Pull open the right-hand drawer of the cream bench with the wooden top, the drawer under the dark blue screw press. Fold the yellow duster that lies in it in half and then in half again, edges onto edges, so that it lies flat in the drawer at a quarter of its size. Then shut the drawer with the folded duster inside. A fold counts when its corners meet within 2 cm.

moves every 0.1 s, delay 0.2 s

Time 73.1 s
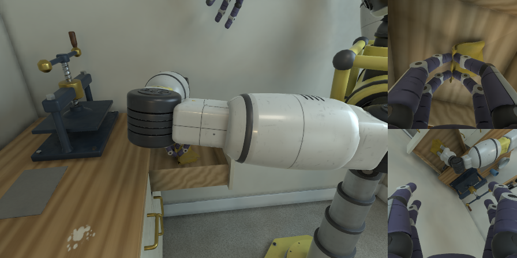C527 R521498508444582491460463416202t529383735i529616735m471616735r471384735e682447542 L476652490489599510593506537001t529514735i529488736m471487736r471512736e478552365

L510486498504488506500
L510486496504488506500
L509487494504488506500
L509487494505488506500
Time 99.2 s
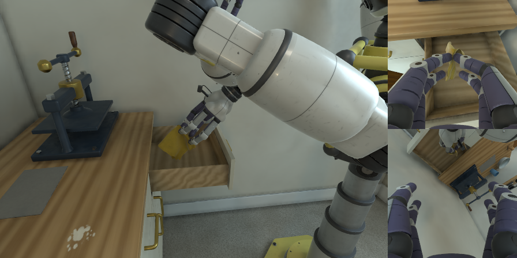C527 R522498508444582491460464416202t529383735i529616735m471616735r471384735e682447542 L492618468431572501501500600001t529514735i529488736m471466735r471534735e495503379

hold
hold
hold
L500500500501501503500
L501500500501503506500e504495508
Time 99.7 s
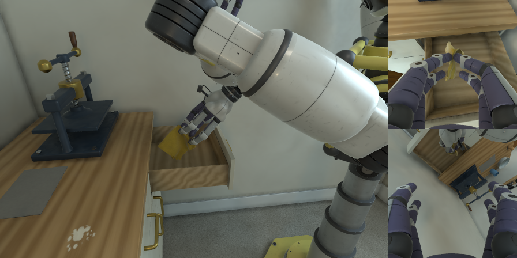C527 R522498508444582491460464416202t529383735i529616735m471616735r471384735e682447542 L492618468430572501501500600001t529514735i529488736m471466735r471534735e495503379

L501501499501504509500
L501500498501505512500
L500501498501506514500
L500501499501506514500
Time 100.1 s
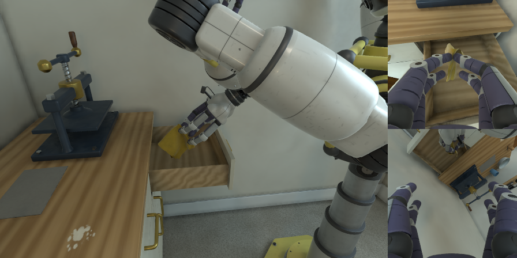C527 R522498508444582491460464416202t529383735i529616735m471616735r471384735e682447542 L492618468423563506507499600001t529514735i529488736m471466735r471534735e496502384

L501501499501506514500
L501500499501506513500
L501500500501504510500
L500500500501502507500
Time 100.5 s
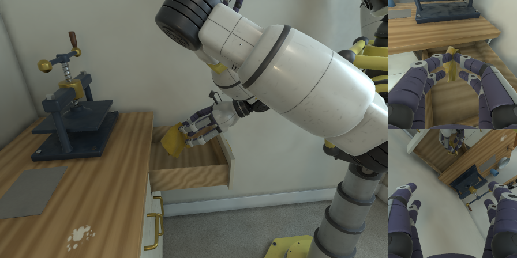C527 R522498508444582491460464416202t529383735i529616735m471616735r471384735e682447542 L492618468413546515517499599001t529514735i529488736m471466735r471534735e499502394

hold
L500501500
L500500500499500500500
hold
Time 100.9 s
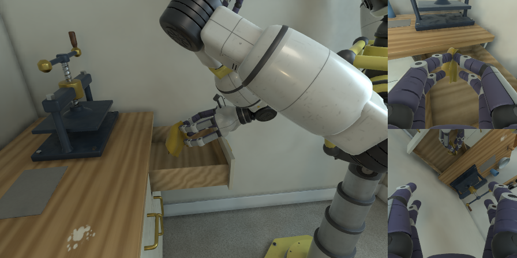C527 R521498508444582491460464416202t529383735i529616735m471616735r471384735e682447542 L492617468410541517519499598001t529514735i529488736m471466735r471534735e500504398

hold
hold
hold
hold
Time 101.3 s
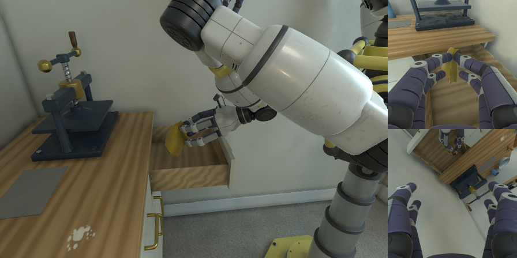C527 R522498508444582491460464416202t529383735i529616735m471616735r471384735e682447542 L492617468410541517519500598001t529514735i529488736m471466735r471534735e500503398

hold
hold
hold
hold
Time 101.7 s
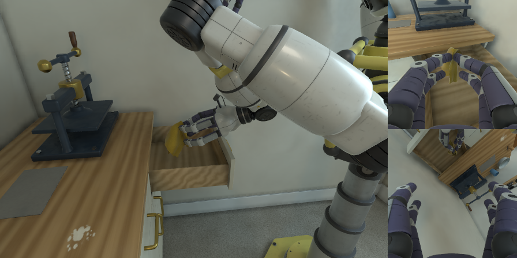C527 R522498508444582491460464416202t529383735i529616735m471616735r471384735e682447542 L492617468410541517519500598001t529514735i529488736m471466735r471534735e500503398

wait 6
L498499505501500503500e505499510
L496498511501500505500
L492497519502500508500
L489496525502500511500
L488495527502500513500
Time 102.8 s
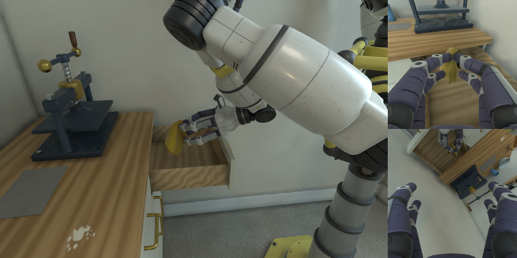C527 R522498508444582491460464416202t529383735i529616735m471616735r471384735e682448542 L490616472408535518519500598001t529514735i529488736m471466735r471534735e502504404

L490495527502500512500
L492497520502500509500
L495497514502501506500
L498499507501501503500
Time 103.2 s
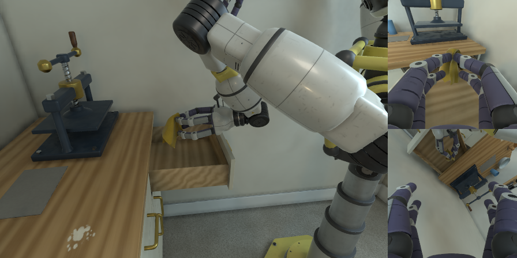C527 R522498508444582491460464416202t529383735i529616735m471616735r471384735e682448541 L485614483403519518518500598001t529514735i529488736m471466735r471534735e506509418

hold
hold
hold
hold
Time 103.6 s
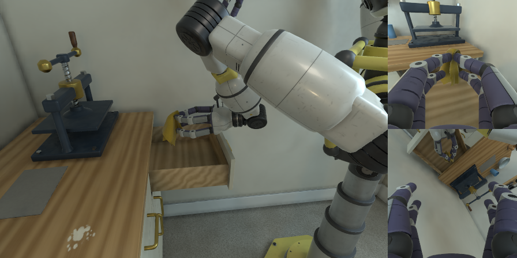C527 R522498508444582491460464416202t529383735i529616735m471616735r471384735e682448542 L484613484403516518519500598001t529514735i529488736m471466735r471534735e507510420

hold
hold
hold
hold
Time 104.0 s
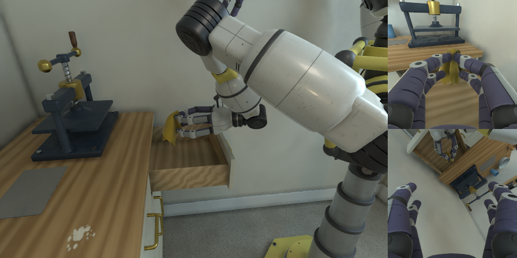C527 R522498508444582491460464416202t529383735i529616735m471616735r471384735e682448542 L484613484403516519519500598001t529514735i529488736m471466735r471534735e507510420

hold
hold
hold
hold
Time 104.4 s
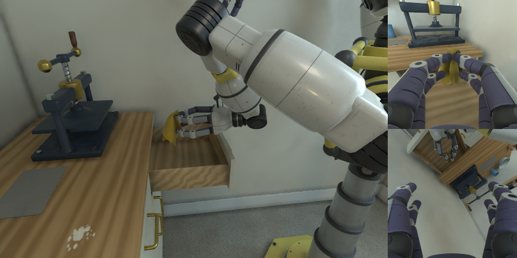C527 R522498508444582491460464416202t529383735i529616735m471616735r471384735e682448542 L484613484403516519519500598001t529514735i529488736m471466735r471534735e507510420

hold
hold
hold
hold
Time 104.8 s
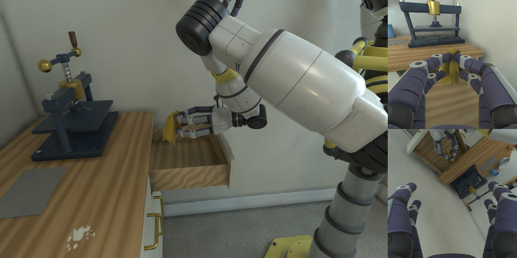C527 R522498508444582491460464416202t529383735i529616735m471616735r471384735e682448542 L484613484403516519519500598001t529514735i529488736m471466735r471534735e507510420

hold
Lm500502500r500498500
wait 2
Lm500502500r500498500
hold
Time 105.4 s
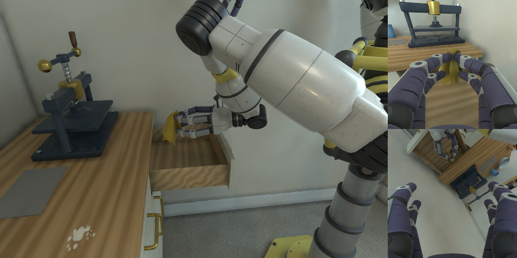C527 R522498508444582491460464416202t529383735i529616735m471616735r471384735e682448542 L484613484403516519519500598001t529514735i529488736m471469734r471530735e507510420

Lm500502500r500498500
Lm500502500r500498500
hold
Lm500502500r500498500
Lr500498500
Lm500502500r500497500
Lm500502500
Lm500502500r500497500
Lm500503500r500497500
Lr500497500
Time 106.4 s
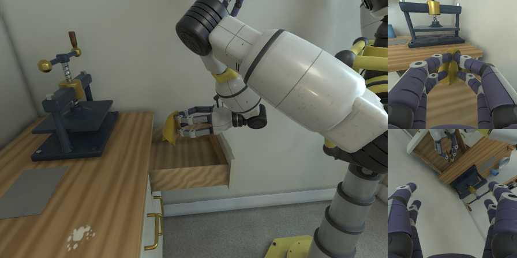C527 R522498508444582491460464416202t529383735i529616735m471616735r471384735e682448542 L484613484403516519519500598001t529514735i529488736m471474734r471525735e507510420

Lm500503500r500497499
Lm500503500r500496499
Lm500503499
Lm500504499
Lr500497499
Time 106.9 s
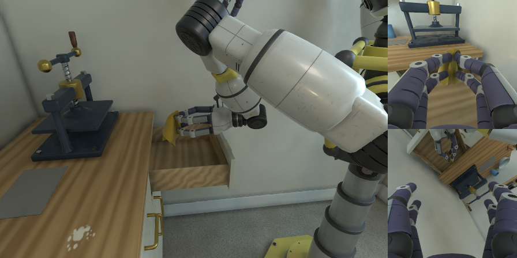C527 R522498508444582491460464416202t529383735i529616735m471616735r471384735e682448542 L484613484403516519519500598001t529514735i529488736m471478734r471521734e507510420

Lm500503500r500497500
Lm500503500r500497500
Lm500503500r500497500
Lm500504499r500496499
Lm500504499r500496499
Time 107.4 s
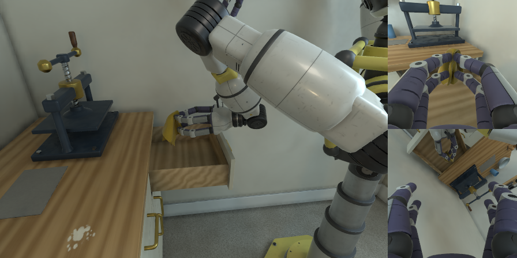C527 R522498508444582491460464416202t529383735i529616735m471616735r471384735e682448542 L484613484403516519519500598001t529514735i529488736m471481734r471518734e507510420

Lm500504499r500496499
Lm500504499r500496499
Lm500504499r500496499
Lr500496499
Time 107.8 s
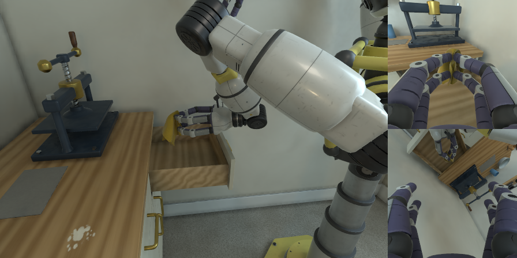C527 R522498508444582491460464416202t529383735i529616735m471616735r471384735e682448542 L484613484403516519519500598001t529514735i529488736m471485733r471514733e507510420

Lm500504499
Lr500496499
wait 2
Lr500495498
L500498499500499498500
L500496497499499494500
L500492495499498489500e493481471
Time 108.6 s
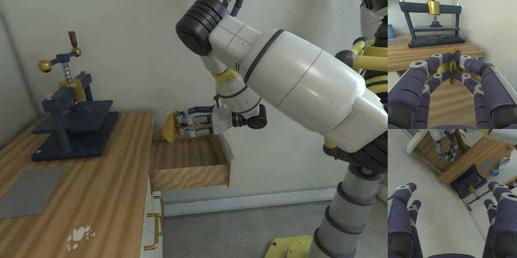C527 R521498508444582491460464416202t529383735i529616735m471616735r471384735e682448542 L484613484403517518518500598001t529514735i529488736m471486733r471513733e507509419

L500491493498497485500
L500489492498497482500
L501489492498497481500
L500488492498497481500
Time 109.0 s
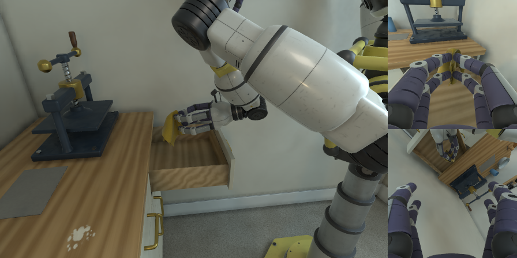C527 R522498508444582491460463416202t529383735i529616735m471616735r471384735e682448542 L484611482406532514515500599001t529514735i529488736m471486733r471513733e503502405

L500488492498497481500
L500488492499497481500
L500489492499497481500e491495454
L499489492498497481500e492497457
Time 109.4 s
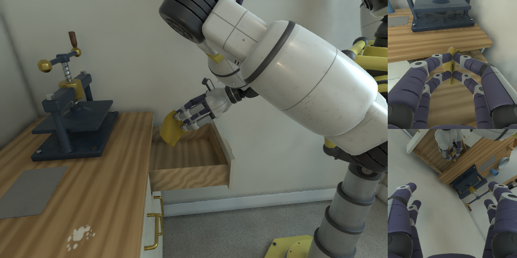C527 R522498508444582491460463416202t529383735i529616735m471616735r471384735e683448542 L485607478418557509510499600001t529514735i529488736m471486733r471513733e499497384

L499489492498497481500e492501461
L499489492498497481500e492505464
L499490491499497481500e492508467
L500492488499497481500e492510467
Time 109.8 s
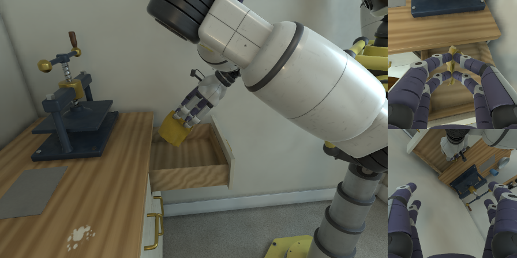C527 R522498508444582491460463416202t529383735i529616735m471616735r471384735e683447542 L487603475436577504505499600001t529514735i529488736m471486733r471513733e496497368

L501493484499497481500
L503495481500497481500
L504496479500497481500
L504497477500497482500
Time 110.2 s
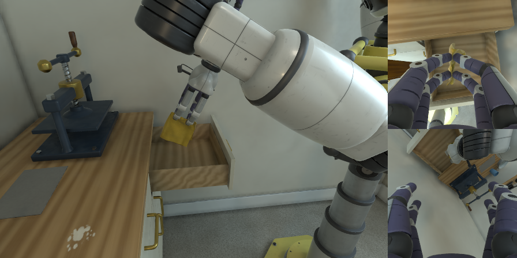C527 R522498508444582491460463416202t529383735i529616735m471616735r471384735e683448542 L488600469460592501501499600001t529514735i529488736m471486733r471513733e493502354

L505497475500497481500
L505497475501497481500
L505498475500497481500
L505499475500497481500
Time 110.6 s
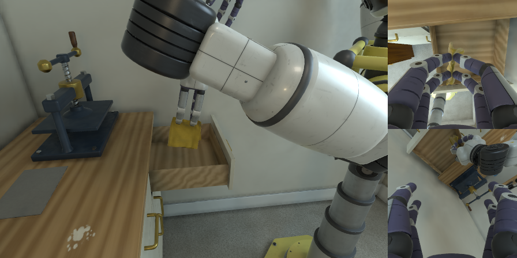C527 R522498508444582491460463416202t529383735i529616735m471616735r471384735e683448542 L492599460486599502497498600001t529514735i529488736m471486733r471513733e490510339

L505499475499497480500e497519475
L504499475499497480500e498518477
L505500475499497480500
L505500477499497482500
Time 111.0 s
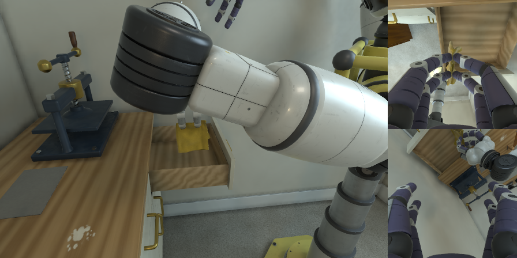C527 R522498508444582491460463416202t529383735i529616735m471616735r471384735e683448542 L496597450513599503493498600001t529514735i529488736m471486733r471513733e489519328

L504500479500497484500
L504500483499498487500
L502501488499499491500
L501501495499500495500
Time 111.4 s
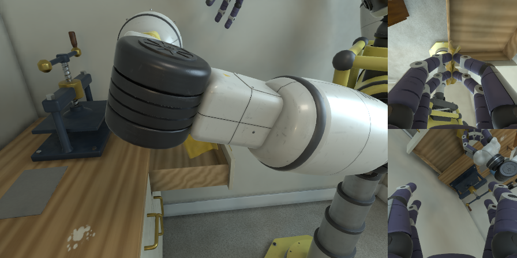C527 R522498508444582491460463416202t529383735i529616735m471616735r471384735e683448542 L499596440538592506488498599001t529514735i529488736m471486733r471513733e489527319

hold
hold
hold
hold
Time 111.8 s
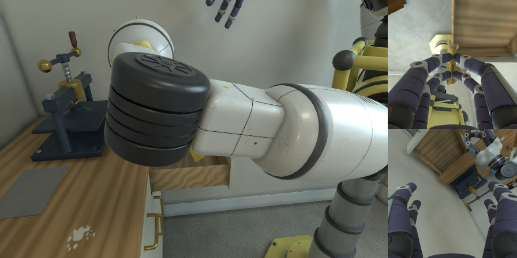C527 R521498508444582491460464416202t529383735i529616735m471616735r471384735e682448542 L500596439542590506488499599001t529514735i529488736m471486733r471513733e489528319

hold
hold
hold
hold
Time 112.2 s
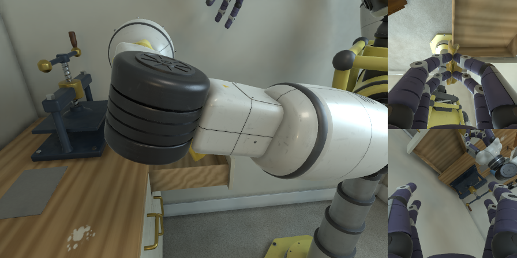C527 R522498508444582491460464416202t529383735i529616735m471616735r471384735e682448542 L500597439542591506488500599001t529514735i529488736m471486733r471513733e489528319

hold
hold
hold
hold
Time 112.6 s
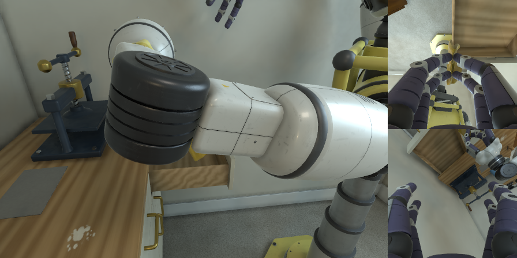C527 R522498508444582491460464416202t529383735i529616735m471616735r471384735e682448542 L500597439542591506488500599001t529514735i529488736m471486733r471513733e489528319

hold
hold
hold
hold
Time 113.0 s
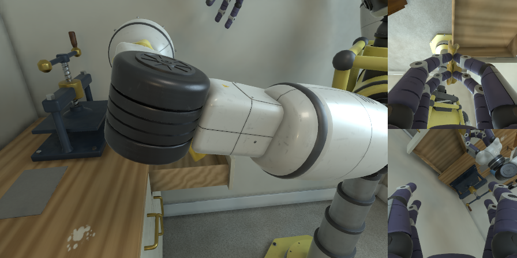C527 R522498508444582491460464416202t529383735i529616735m471616735r471384735e682448542 L500597439542591506488500599001t529514735i529488736m471486733r471513733e489528319

hold
hold
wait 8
L498504499500500497500
L495508497500500495500
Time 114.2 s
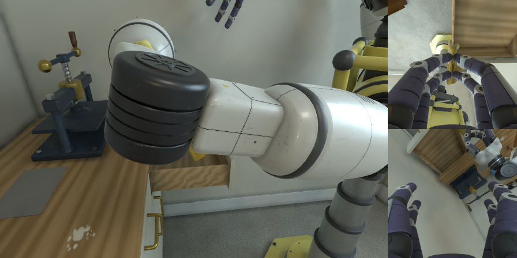C527 R522498508444582491460464416202t529383735i529616735m471616735r471384735e682448542 L500597439542591506488500599001t529514735i529488736m471486733r471513733e489528319

L492512496500500493500
L493514496501500493500
L495516497501500494500
L496518498500500496500e498507500
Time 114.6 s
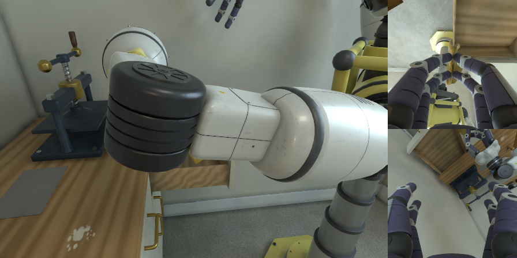C527 R521498508444582491460464416202t529383735i529616735m471616735r471384735e682448542 L497601437551586506488500599001t529514735i529488736m471486733r471513733e488532319

L496517500500499498500e499503500
L498514500500500499500
L499509499
hold
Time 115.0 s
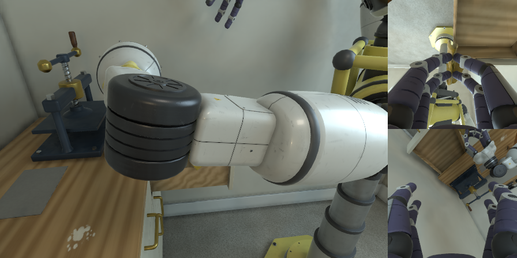C527 R522498508444582491460464416202t529383735i529616735m471616735r471384735e682447542 L496608437554584506488500599001t529514735i529488736m471486733r471513733e487535319

hold
hold
hold
hold
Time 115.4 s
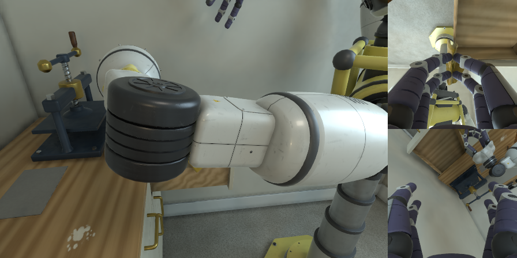C527 R522498508444582491460464416202t529383735i529616735m471616735r471384735e682447542 L496608437554584506488500599001t529514735i529488736m471486733r471513733e487535319

hold
hold
hold
hold
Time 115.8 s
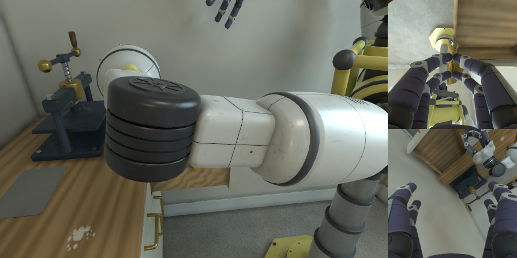C527 R522498508444582491460464416202t529383735i529616735m471616735r471384735e682447542 L496608437554584506488500599001t529514735i529488736m471486733r471513733e487535319

hold
hold
hold
hold
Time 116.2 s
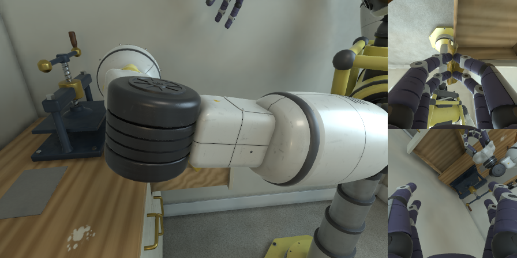C527 R522498508444582491460464416202t529383735i529616735m471616735r471384735e682447542 L496608437554584506488500599001t529514735i529488736m471486733r471513733e487535319

hold
L500501504
L499502508
L499503510
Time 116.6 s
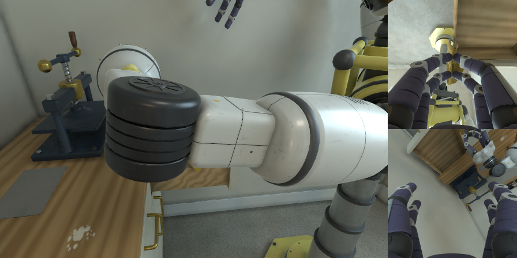C527 R522498508444582491460464416202t529383735i529616735m471616735r471384735e682447542 L496609438554584506488500599001t529514735i529488736m471486733r471513733e487535319

L499503509
L499501505
L500500502
hold
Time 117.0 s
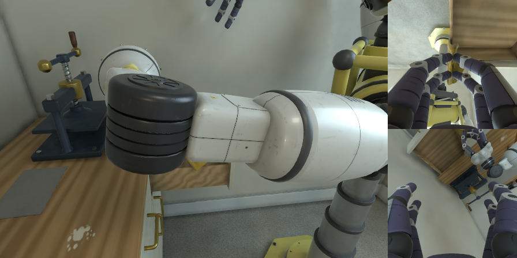C527 R522498508444582491460464416202t529383735i529616735m471616735r471384735e682447542 L496609441554584506488501599001t529514735i529488736m471486733r471513733e486535323

hold
hold
hold
hold
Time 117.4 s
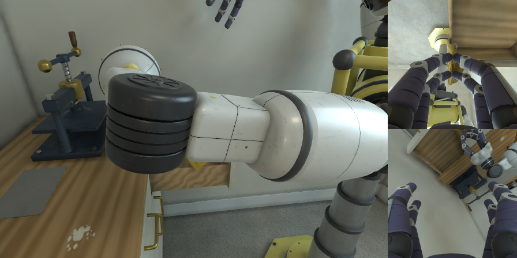C527 R522498508444582491460464416202t529383735i529616735m471616735r471384735e682447542 L496609441554584506488500599001t529514735i529488736m471486733r471513733e486535323

hold
hold
hold
hold
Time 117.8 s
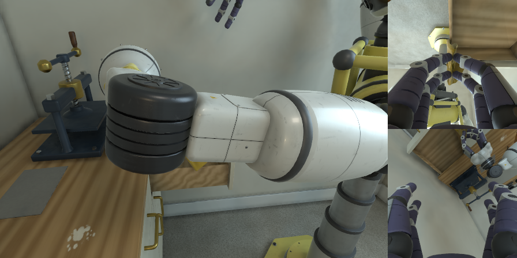C527 R522498508444582491460464416202t529383735i529616735m471616735r471384735e682447542 L496609441554584506488500599001t529514735i529488736m471486733r471513733e486535323

hold
L500504500
L500509501500500501500
L501512501
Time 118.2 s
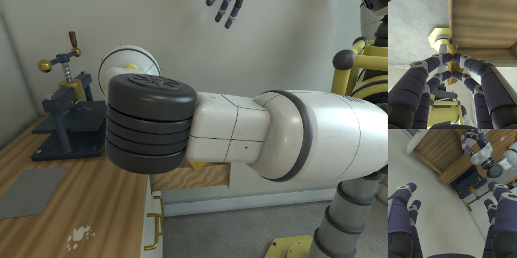C527 R522498508444582491460464416202t529383735i529616735m471616735r471384735e682447542 L496610441554584506488500599001t529514735i529488736m471486733r471513733e486535323

L501511501500500502500
L501510500
L501508500500499502500
L500505500
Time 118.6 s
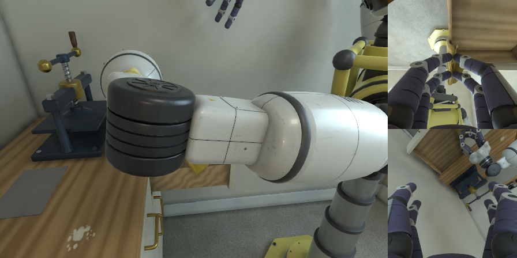C527 R522498508444582491460464416202t529383735i529616735m471616735r471384735e682447542 L496615441552585506488500599001t529514735i529488736m471486733r471513733e485537323

hold
hold
hold
hold
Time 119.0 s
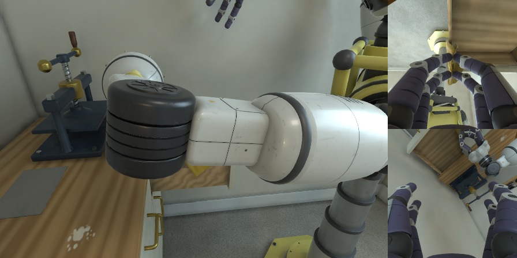C527 R522498508444582491460464416202t529383735i529616735m471616735r471384735e682447542 L496616441551586506487500599001t529514735i529488736m471486733r471513733e485537322

hold
hold
hold
hold
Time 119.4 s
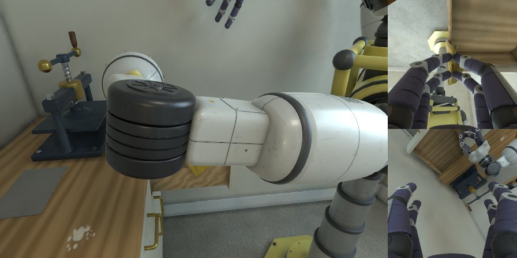C527 R522498508444582491460464416202t529383735i529616735m471616735r471384735e682447542 L496616441551586507487500599001t529514735i529488736m471486733r471513733e485537322

L500501500
L501504497500500502500
L502508493500500503500
L504510493500500504500
L504512496499500505500
